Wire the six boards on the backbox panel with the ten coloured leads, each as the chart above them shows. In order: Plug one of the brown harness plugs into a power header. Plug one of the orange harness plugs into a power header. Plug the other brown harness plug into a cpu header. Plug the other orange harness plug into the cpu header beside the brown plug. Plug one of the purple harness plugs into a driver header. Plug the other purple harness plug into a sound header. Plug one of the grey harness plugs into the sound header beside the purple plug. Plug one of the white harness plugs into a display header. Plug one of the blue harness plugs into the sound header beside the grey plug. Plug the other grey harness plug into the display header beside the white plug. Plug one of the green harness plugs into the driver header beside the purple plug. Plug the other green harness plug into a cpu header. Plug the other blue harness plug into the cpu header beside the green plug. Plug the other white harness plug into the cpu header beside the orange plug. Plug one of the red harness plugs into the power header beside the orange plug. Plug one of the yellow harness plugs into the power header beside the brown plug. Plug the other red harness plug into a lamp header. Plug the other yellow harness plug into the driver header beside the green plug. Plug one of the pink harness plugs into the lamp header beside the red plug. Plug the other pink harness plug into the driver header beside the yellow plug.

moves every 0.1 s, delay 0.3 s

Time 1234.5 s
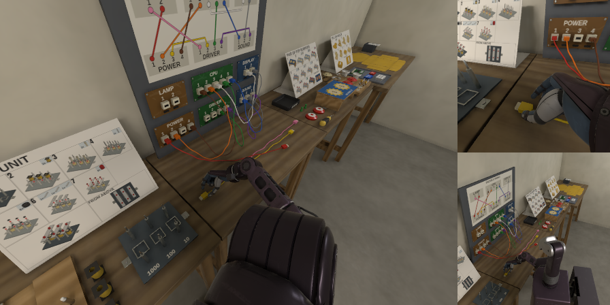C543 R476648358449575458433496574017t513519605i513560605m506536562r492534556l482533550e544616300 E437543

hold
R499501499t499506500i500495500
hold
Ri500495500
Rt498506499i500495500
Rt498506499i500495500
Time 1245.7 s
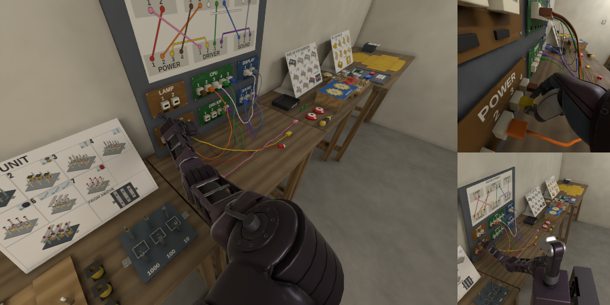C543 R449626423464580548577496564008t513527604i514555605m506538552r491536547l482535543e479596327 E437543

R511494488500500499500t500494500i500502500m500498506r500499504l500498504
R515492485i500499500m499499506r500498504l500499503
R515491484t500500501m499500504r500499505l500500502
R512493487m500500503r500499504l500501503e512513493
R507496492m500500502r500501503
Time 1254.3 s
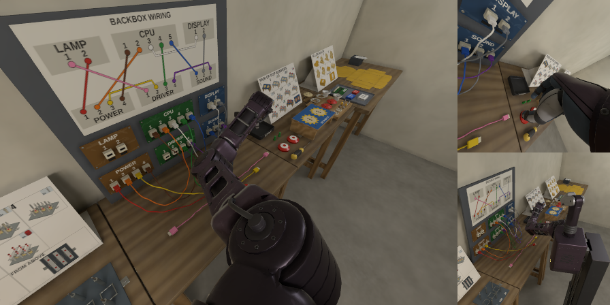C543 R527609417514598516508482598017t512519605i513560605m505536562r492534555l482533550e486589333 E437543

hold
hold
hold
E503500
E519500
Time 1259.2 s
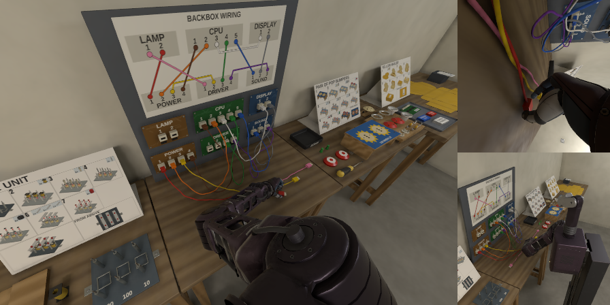C543 R554675375569572495511495599017t512519605i513560605m505536562r492534555l482533550e489611306 E453543

hold
Ri500494500
Rt500506500i500494500
Ri500498500
Rt501507498i501494498
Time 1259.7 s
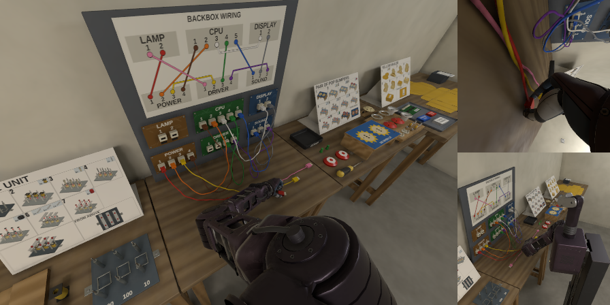C543 R555675375569572495511496599009t512524605i513555606m505536562r492534555l482533550e489611306 E453543

Rt502512496i502488496m500500498r500500498l500500498
Rt501509497i501490497m500500497l501500498
Ri501491497r500500497
Rm500500497l501500498
Ri501492498r500500498
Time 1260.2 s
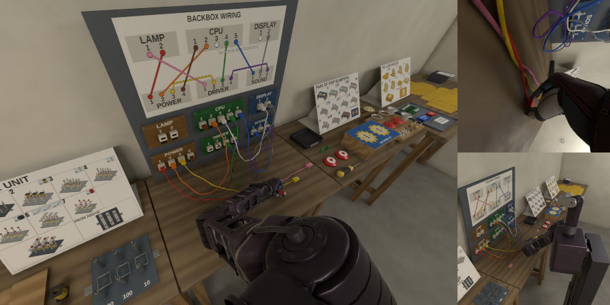C543 R555675375569572495511496599007t512526605i513554605m505536560r492534554l482533549e489611306 E453543

hold
Rm500500497r500500498l500500498
Rt501510497i501490497r500500498
R500495499t501511496i502488496r500500498l500500498
R500490498500499500500m500500498r500500498l500501498
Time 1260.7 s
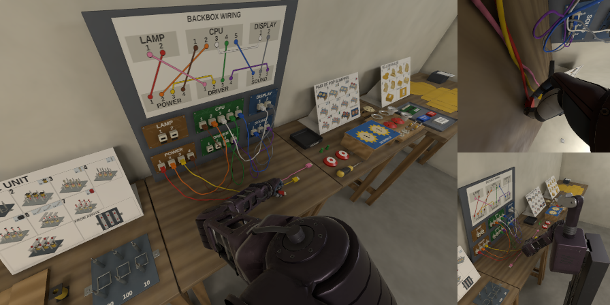C543 R555675375569572495511496599007t512526605i513554605m505536556r492533551l483533546e489611306 E453543

R497482496500496500500t501512496m500501498r500501498
R494475494500493500500i502489497
R489470491500488500500
R486468489500484500500t502515496i502487496r500501499l500501499e515526455
R483469489501482500500t502517494i502484494e526527454
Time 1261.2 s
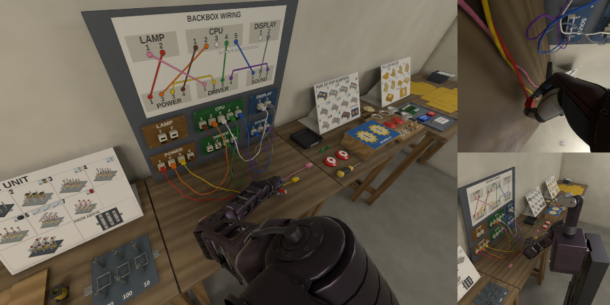C543 R553668374569572499506496600007t512526604i513553605m505537553r492534548l482534544e488615298 E453543

R482470489501481500500t502519493i503481493e534523459
R479472491500480500500t503521492i504479492r499501499e538518466
R476475493500481500500t503523491i504477490e540513474
R473479497500481501500t503524490i503476489e541510482
R470481500500481501500r500501500e542506490
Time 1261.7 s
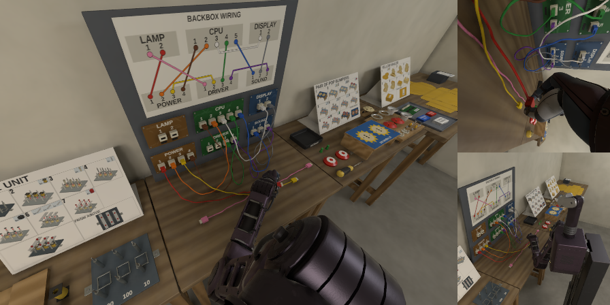C543 R542650370566572524469496595006t512527604i516553605m505537553r492535547l482535543e501627276 E453543

R469482501500481500500t505524490e542503496
R469483502500481500500e543500502
R469483503500481500500e545498509
R468482503500480501500e546495515
R469482503500481501500e540492519
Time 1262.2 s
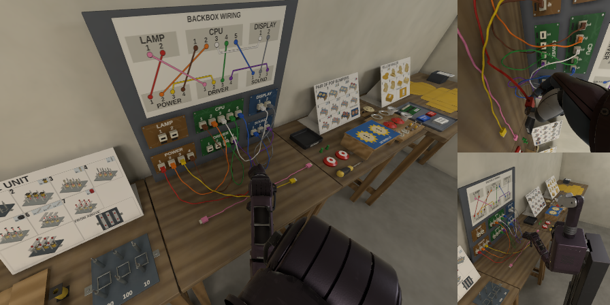C543 R527641370555572543441496581006t511527604i514553605m505537553r492536547l482535543e522630271 E453543

R469482503500481500500
R469482504500481500500
R469482504500481501500t506524490
R468481504500481501500
R468482504500481501500
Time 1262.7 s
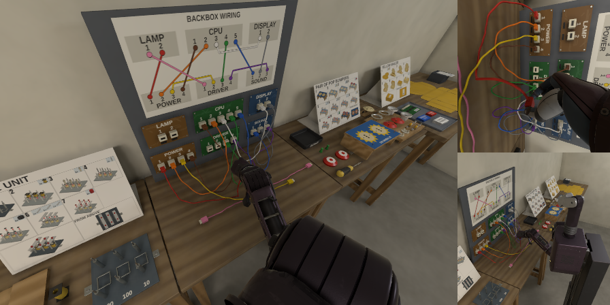C543 R509632372536572559416497554006t512527604i514553605m505537553r492536547l482535543e538627280 E453543

R468482504500480501500
R469482504500481500500
R468483504500481500500
R468484505500481501500e497487528
R468486507500481501500e494486529
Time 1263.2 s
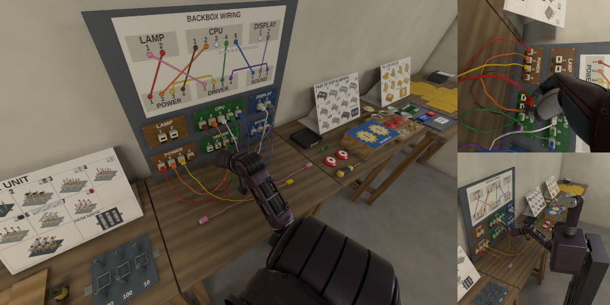C543 R491623374512573568402497521006t515526604i514553605m505537553r492536547l482535543e543621294 E453543

R468488509500481500500e492485530
R468490511500481500500e489484530
R467490512500480501500e485483529
R466491512500480501500t501524490
R466491512500481500500e482477530
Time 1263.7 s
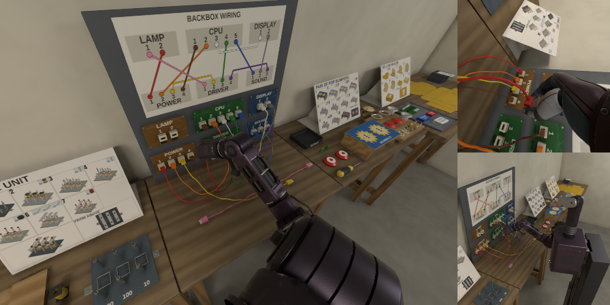C543 R473616379488573568401497486006t515526604i514553605m505537553r492536547l482535543e539613310 E453543

R468492513500482500500e483474529
R470493514499483500500
R474495515499487500500e476478521
R478498515500491501500e479480517
R484501516e481485512
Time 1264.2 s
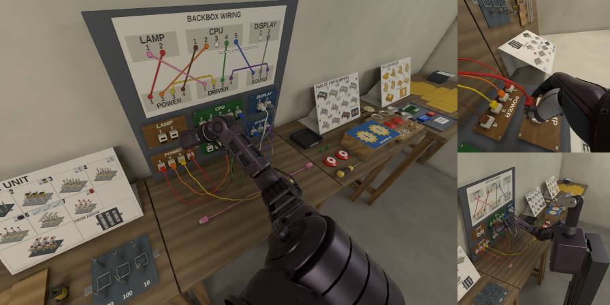C543 R455612386466573559412497453006t514526604i514553605m505537553r492536547l482535543e529602325 E453543

R489503516
R492503511
R495502506t502521492i503480492m500501499
R498500503t501514496i501487496r500500499
Rt501511497i500489497
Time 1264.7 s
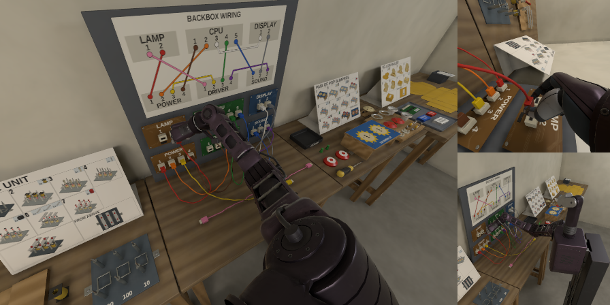C543 R447613394460573555416496446006t514526604i514553605m505537553r492536547l482535543e519594331 E453543

Ri498489496
hold
hold
hold
R500499498
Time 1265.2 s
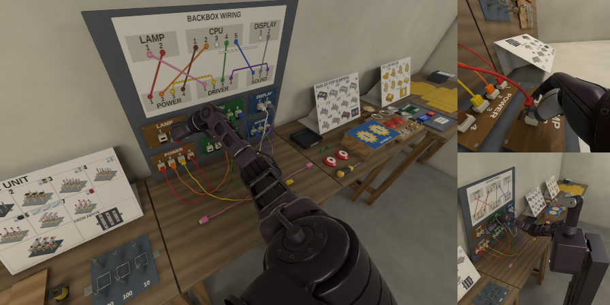C543 R447613396461573556416496446008t513526605i513553605m505538552r492536547l482535543e517593331 E453543

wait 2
R499498501501498499500
R497498503501497498500
R497499503
R497499502500499499500
R498499501
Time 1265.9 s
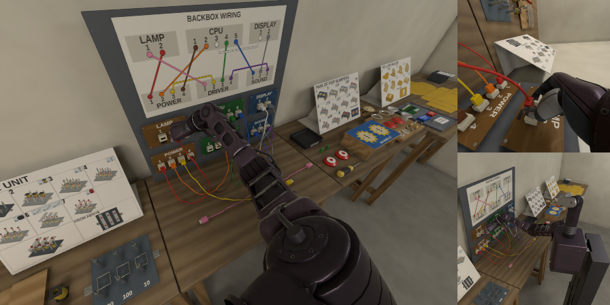C543 R446613397460573555417497444008t513526605i513553605m505538552r492536547l482535543e516592332 E453543

R499499501501500500500
R499499501502500501500
R499499500502500501500
R499499501500501499500
R498499501497500497500t500515495i502487496
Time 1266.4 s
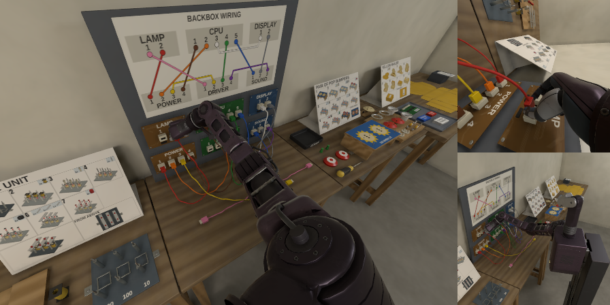C543 R445613398460573556418498443008t514526605i513553605m505538552r492536547l482535543e514590333 E453543

R498499501498500498500t500517494i503484495
R499500501502500499500t500520493i503482494
Rt500521492i503480492
R499500500501500500500t501523491i504477490
Rt501524490i504476489
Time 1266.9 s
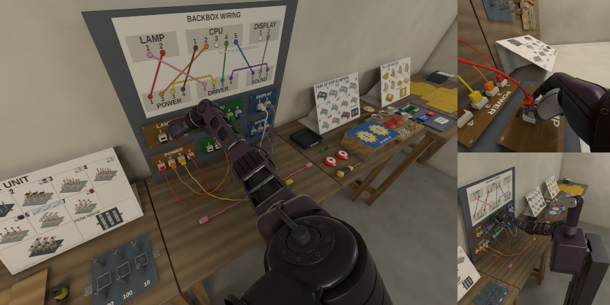C543 R445613399462574555418500443007t514526604i513553605m505538552r492536547l482535543e512589334 E453543

hold
R499500501501500501500t502529487i506473487
R498502500503500502500t504536480i505466479
R498502500505499503500t504537479i505465478
R498500502502499501500
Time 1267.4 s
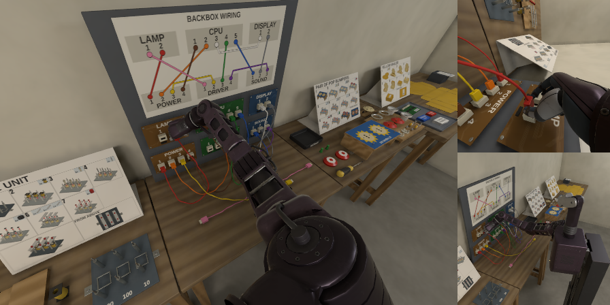C543 R445613399461573556418500443006t514527604i515553605m505538552r492536547l482535543e513589333 E453543

R497499504497499497500
R496498504495499496500t503536479
R495498504497499497500
R496501504502499500500
R496503503507499503500
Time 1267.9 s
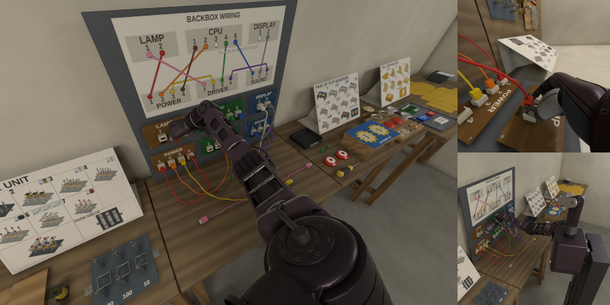C543 R444613400461574555419500442006t515527604i513553605m505538552r492536547l482535543e511587335 E453543

R496504503509500504500
R496504503508500504500
R496501504500500500500
R495497505492500495500t501534481i507463478
R494494505488500492500
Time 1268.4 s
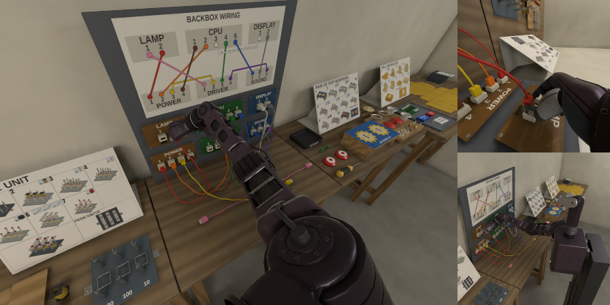C543 R444614400457567561420503441005t515528604i513554605m505538552r492536547l482535543e513591333 E453543

R494494505488500493500
R496499504497500498500
R497504502508500504500t499534481i507462477
R497507501514500508500
R497507502513500507500
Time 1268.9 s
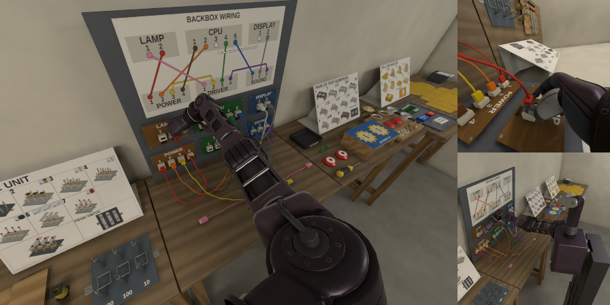C543 R444612401463578550420501440005t516529604i514554605m505538552r492536547l482535543e506581337 E453543

R496503503503500502500
R495498505492500496500
R494495506487500492500
R494495506489500492500
R496499503498500498500
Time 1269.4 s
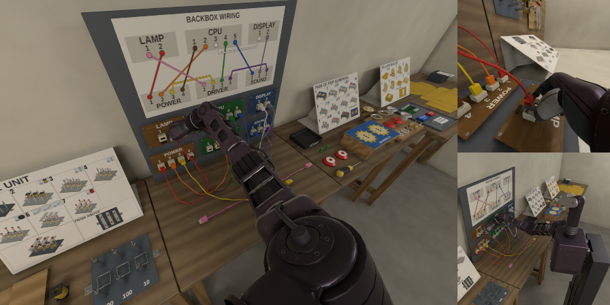C543 R444614401459572557420503440005t515529604i513554605m505538552r492536547l482535543e509587335 E453543

R497503501507500504500
R498503500508500504500
R497501501504500502500
Rt499534481i508462476
hold
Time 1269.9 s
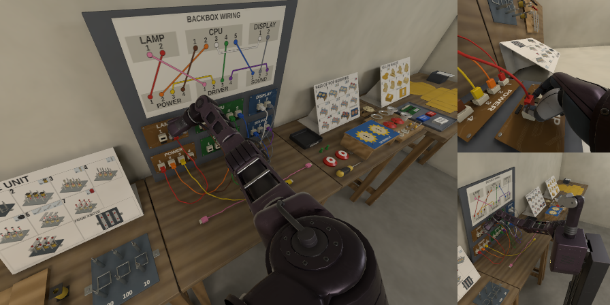C543 R443613401461574555421503439005t515529604i513554605m505538552r492536547l482535543e508585336 E453543

hold
R499500500t498527487i505469484
R500499498500499500500t499510497i502489497
R500499498t501499500i500501500
R501498498t500497500i499503500
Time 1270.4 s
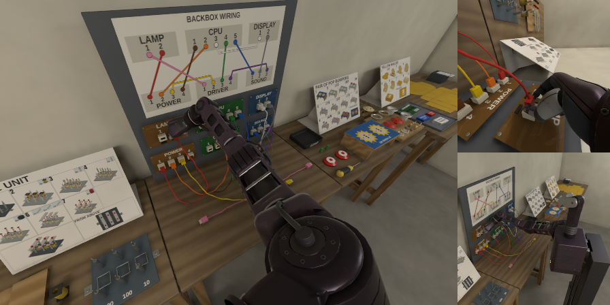C543 R444613401461573555421503439005t515528604i513554605m505538552r492536547l482535543e509585335 E453543

R501496496t500496500i500505500
R502492495t499491500i500506500m500499504r500499503l500500502
R504486492t498493500i500504500m500499505l500499503e513499502
R505482490t498496500i500501500m500498507r500498506l501498505e518497503
R505482490i500499500m500499506r500499503l500499503e518495504
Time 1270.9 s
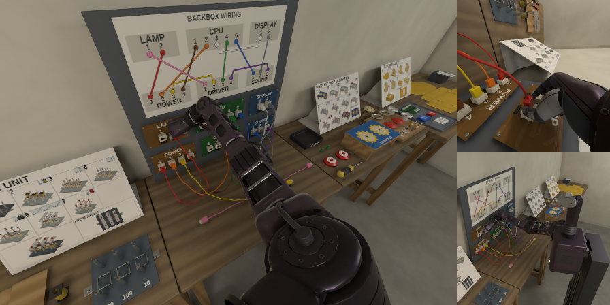C543 R445611399460573555421503439013t515523604i513559605m505538553r492536547l482535543e511586334 E453543

R504485491m500500505e516494504
R503491494r500500502l500500501
R501496497
Rl500500501
Rr500500502l500500501
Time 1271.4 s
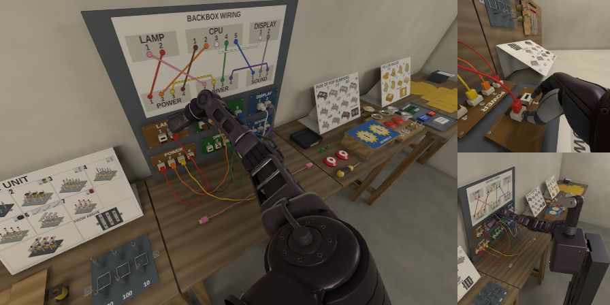C543 R447604396460573555421503439017t513519604i513561605m505537562r492534552l482533547e519584336 E453543

Rl500500501
Rl501500501
R501499498500501500500l501500501
R506499493500503500500
R513498487499506500500l500500501
R523496477498511500500
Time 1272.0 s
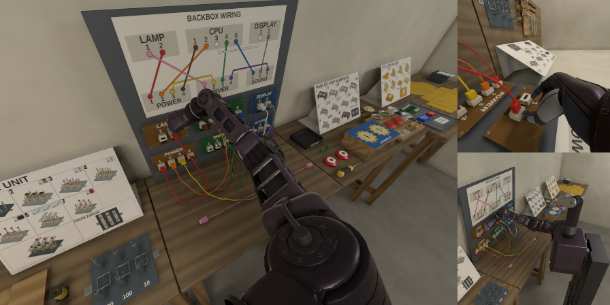C543 R447604396461574555420503440017t513519604i513560605m505537562r492534555l482533549e520584336 E453543

R532496469498515501500
R537495463497517501500
R539495463497518501500
R539496468497519501500e554492480
R540498476497518502500e546493478
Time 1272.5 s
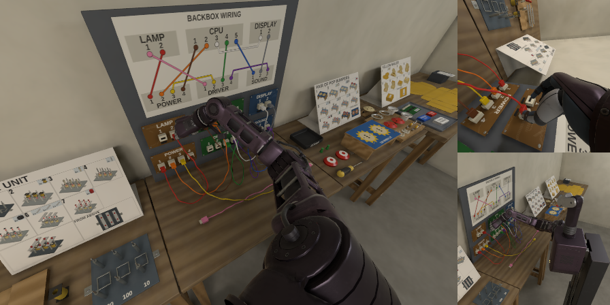C543 R460602384473575560409501458017t513519604i513560605m505537562r492534555l482533550e542588330 E453543

R544501488497517501500e540495477
R548503499497517501500e532501475
R551504506497517501500e525509473
R552504509497517500500e518514473
R553505510497517500500
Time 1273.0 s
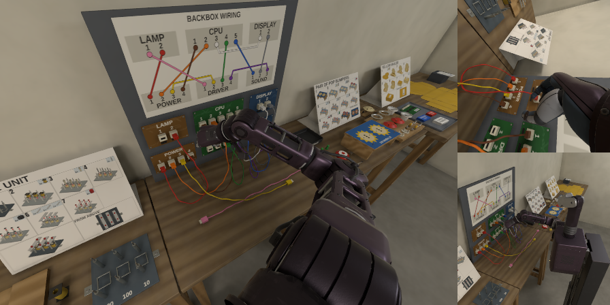C543 R484602374490578562401496489017t513519604i513560605m505537562r492534555l482533550e565586319 E453543

R553505510497518500500
R553506510497518500500
R552506510497517500500
R552506510497517500500
R548505509497516500500
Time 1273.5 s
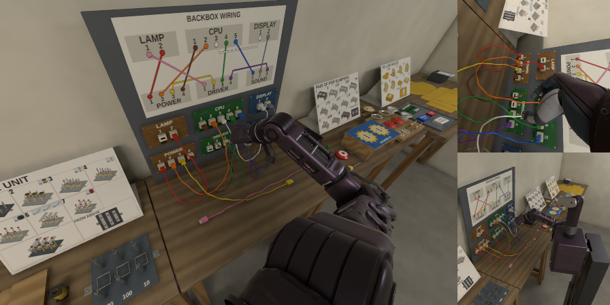C543 R512605379507581558402495520017t513519604i513560605m505537562r492534555l482533550e573593305 E453543

R537504507498512500500
R524503504499508500500
R511501502499505500500
hold
R499500500
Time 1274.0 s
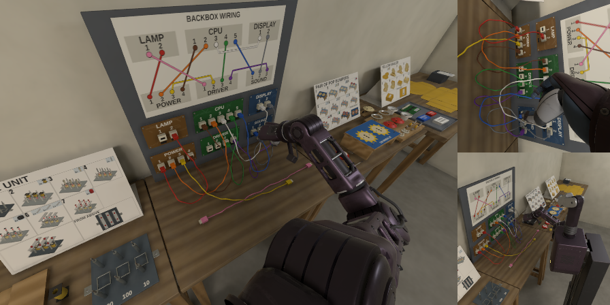C543 R535607383520584551410495543017t513519604i513560605m505537562r492534555l482533550e575596298 E453543

hold
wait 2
R498500500
hold
R498500500
hold
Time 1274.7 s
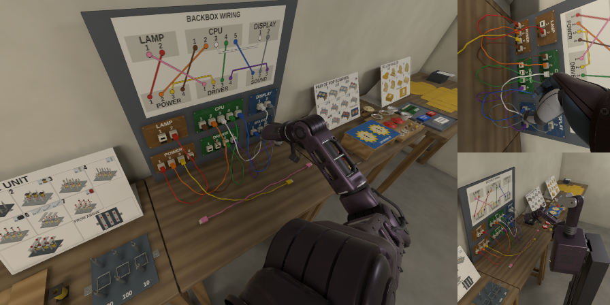C543 R535607383520584550410495544017t513519604i513560605m505537562r492534555l482533550e575596298 E453543

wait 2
Re490511501
Re479522503
Re474525504
Re472523505
Re474519505
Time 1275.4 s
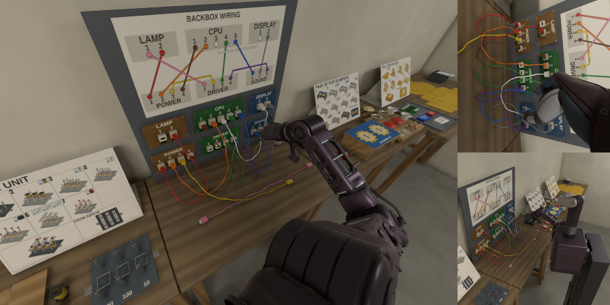C543 R535607383520584551410495544017t513519604i513560605m505537562r492534555l482533550e571600298 E453543

hold
hold
hold
B499498500
B497490500
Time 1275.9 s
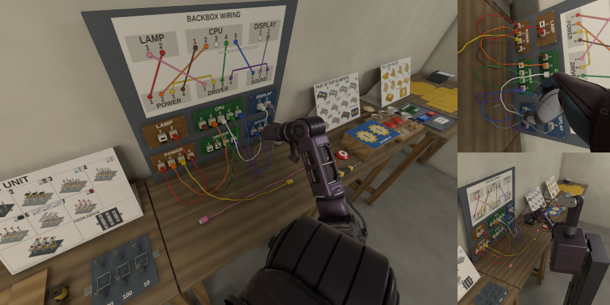C543 R535607383520584551410495544017t513519604i513560605m505537562r492534555l482533550e562608300 E453543

B492478500
B488466500
B486460500
B486460500
B488465500
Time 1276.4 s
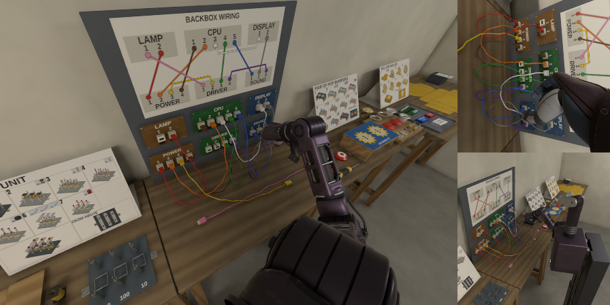C543 R536607383521584551410495544017t513519604i513560605m505537562r492534555l482533550e566608302 E453543

B492476500
B497489500
B504491500
B511482501
B517470501
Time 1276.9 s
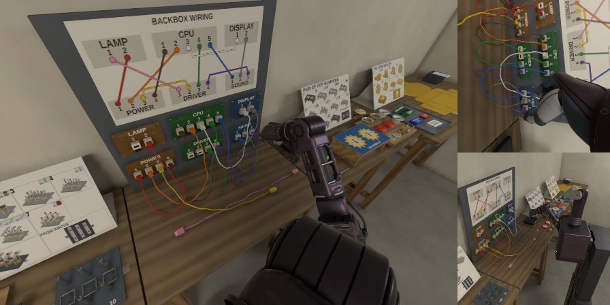C543 R534608382520584550410495544017t513519604i513560605m505537562r492534555l482533550e560608299 E453543

B519464500
B517467500
B512478500
hold
hold
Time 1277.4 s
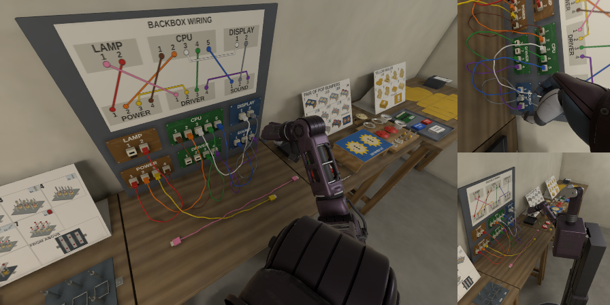C543 R535608383520584550410495544017t513519604i513560605m505537562r492534555l482533550e561608298 E453543

hold
hold
hold
hold
hold
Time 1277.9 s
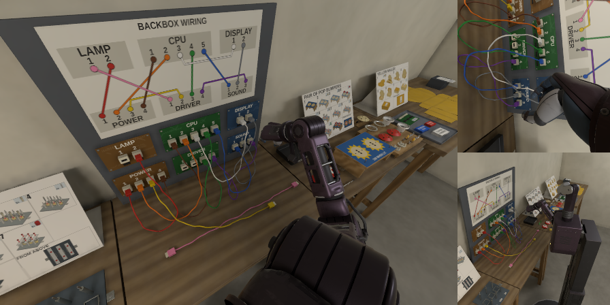C543 R535607383520584551410495544017t513519604i513560605m505537562r492534555l482533550e562608301 E453543

hold
hold
hold
R501506497500502500500e505500494
R502514492499505500500e512499486
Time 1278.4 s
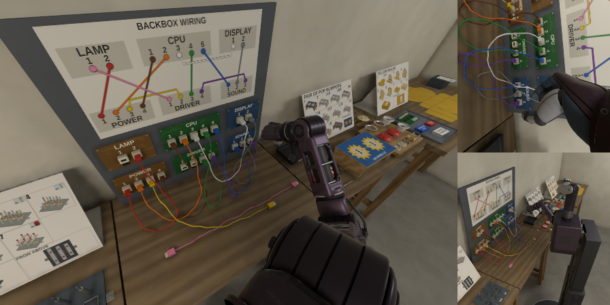C543 R535607383520584551410495544017t513519604i513560605m505537562r492534555l482533550e562608300 E453543

R505525485499508500500e517500475
R508533480498511501500e518501468
R509539477498513501500e508509465
R510543476498514501500e495517464
R509543476498514501500e486521464
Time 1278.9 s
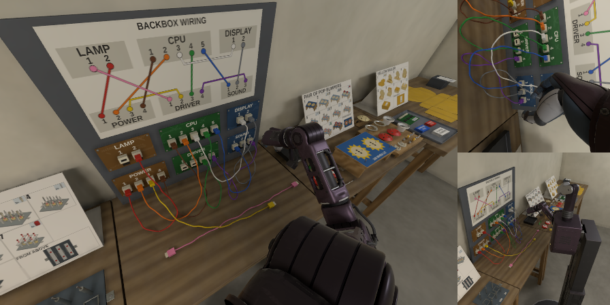C543 R538617377525585546416495554017t513519604i513560605m505537562r492534555l482533550e568608290 E453543

R509543477497514501500e482520466
R508544479497513500500
R506544483498512500500
R503544489498510500500
R500542495499508500500
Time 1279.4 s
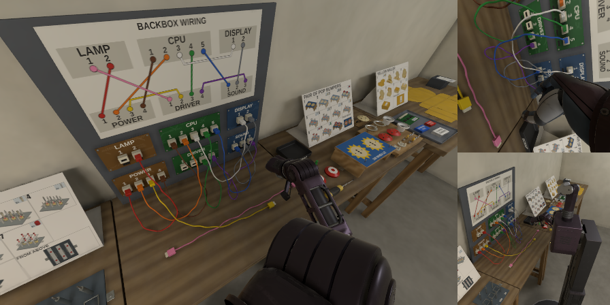C543 R543638366533587536431496572017t513519604i513560605m505537562r492534555l482533550e561618272 E453543

R499532498499506500500
R498520499
R499510499500501500500
hold
hold
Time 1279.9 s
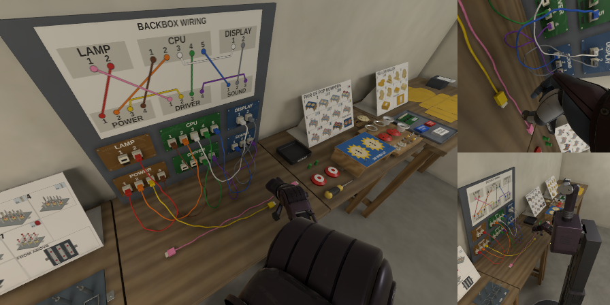C543 R545659362538588528443498582017t513519604i513560605m505537562r492534555l482533550e552623266 E453543

hold
hold
R498502499502502497500
R496506498504503495500e489505494
R492510496506504492500e485506491
R491514495508506490500e479507488
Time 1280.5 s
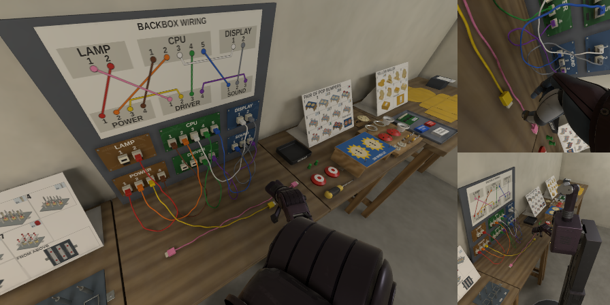C543 R545661362538588528444498583017t513519604i513560605m505537562r492534555l482533550e551624265 E453543

R491515495509507489500e472509487
R491515495509506489500e466509489
R492515496506504492500
R495514498503502495500
R498511499
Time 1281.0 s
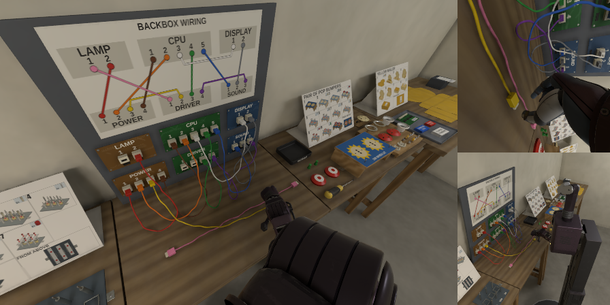C543 R542667360555576534452496587017t513519604i513560605m505537562r492534555l482533550e538628259 E453543

R500509499
R500507499
R500507499
hold
hold
